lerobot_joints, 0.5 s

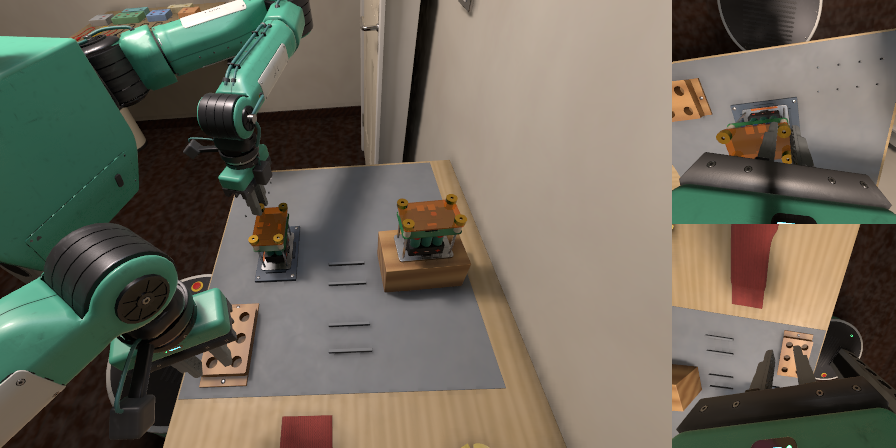R joints 100 50 -93 121 -83 90 126, 487 -199 174, 1 0 -100, -83 -56 -1, 28. L joints 98 41 -100 133 91 -82 -92, 401 131 118, 1 0 -100, 5 100 0, 19. Torso joints 575. Base. Camera 707 -286 592, -21 63 -75, 97 24 -7
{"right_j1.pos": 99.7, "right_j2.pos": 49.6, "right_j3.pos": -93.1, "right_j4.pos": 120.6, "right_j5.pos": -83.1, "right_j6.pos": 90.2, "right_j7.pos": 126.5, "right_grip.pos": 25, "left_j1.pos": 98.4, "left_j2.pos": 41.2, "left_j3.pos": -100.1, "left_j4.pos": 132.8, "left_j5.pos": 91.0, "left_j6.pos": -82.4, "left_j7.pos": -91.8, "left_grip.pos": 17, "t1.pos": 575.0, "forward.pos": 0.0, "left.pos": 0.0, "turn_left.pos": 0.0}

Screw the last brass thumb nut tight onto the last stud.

{"right_j1.pos": 99.7, "right_j2.pos": 49.6, "right_j3.pos": -93.1, "right_j4.pos": 120.6, "right_j5.pos": -83.1, "right_j6.pos": 90.2, "right_j7.pos": 126.5, "right_grip.pos": 25, "left_j1.pos": 98.6, "left_j2.pos": 40.9, "left_j3.pos": -100.2, "left_j4.pos": 132.7, "left_j5.pos": 91.2, "left_j6.pos": -82.7, "left_j7.pos": -155.1, "left_grip.pos": 0, "t1.pos": 575.0, "forward.pos": 0.0, "left.pos": 0.1, "turn_left.pos": 0.0}
